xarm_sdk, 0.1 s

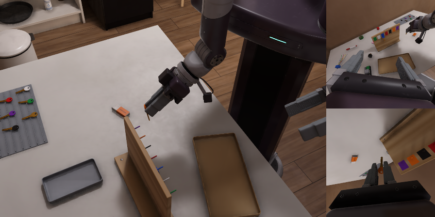R 373 -144 133, 62 -38 -68, 71 64 30, 19. L 311 210 291, 65 -59 -47, -76 -53 -39, 94. Base. Camera 845 267 852, -52 -40 -76, -62 79 0
right.set_servo_cartesian([373.1, -143.7, 133.3, 156.5, 41.7, 115.9])
right.set_gripper_position(173)
left.set_servo_cartesian([311.2, 210.0, 290.9, -140.6, -52.2, -88.2])
left.set_gripper_position(850)
base.move(0.0, 0.0, 0.0)

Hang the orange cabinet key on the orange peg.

right.set_servo_cartesian([384.1, -112.0, 134.5, 169.6, 47.3, 134.8])
right.set_gripper_position(128)
left.set_servo_cartesian([311.2, 210.4, 290.8, -140.5, -52.2, -88.3])
